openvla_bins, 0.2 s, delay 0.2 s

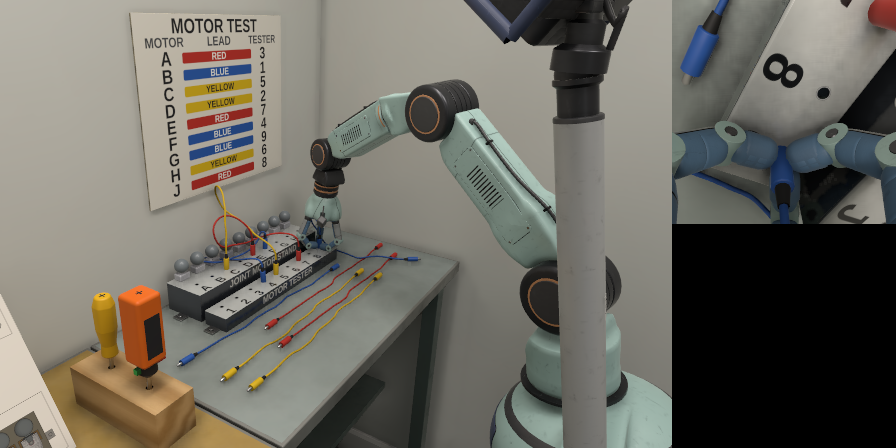R -45 61 1344, -13 90 42, -84 -33 43, 7, tips 0 -13 131, 8 6 131, -10 6 131. Base. Camera 587, 3 -93 -37

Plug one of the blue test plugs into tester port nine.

129 118 123 128 128 128 30 128 124 128 132 130 128 125 130 128 128 128 128
